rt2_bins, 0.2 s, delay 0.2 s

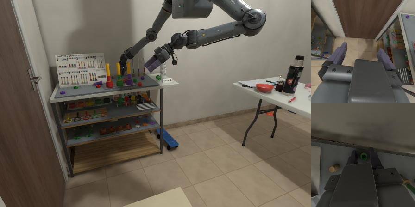R 483 -616 859, 21 -43 -88, -90 -43 0, 40. L 357 320 1123, 78 0 -62, 0 -100 0, 94. Base. Camera 539 1242 1326, -21 -89 -41, -97 23 0

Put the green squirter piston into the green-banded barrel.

0 128 128 128 128 128 128 255 128 128 128 128 128 128 0 128 128 128
